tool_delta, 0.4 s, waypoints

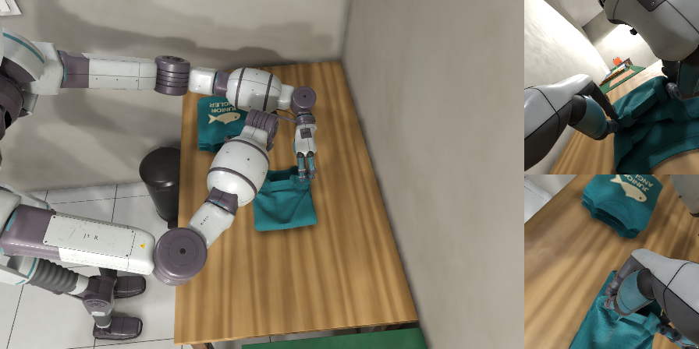R -51 1121 781, 3 87 -50, -7 50 86, 0, tips 21 44 154, 29 63 155, 4 58 152. L 105 1124 793, 4 87 -49, -9 49 86, 0, tips 22 -47 153, 30 -66 155, 4 -58 152. Base. Camera 1181, -2 81 58, 100 3 0

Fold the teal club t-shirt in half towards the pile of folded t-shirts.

R500506499497500500501t505542481i499473487m502492495 L500506498497500500500t505461481i498526487m503509495 B500500500
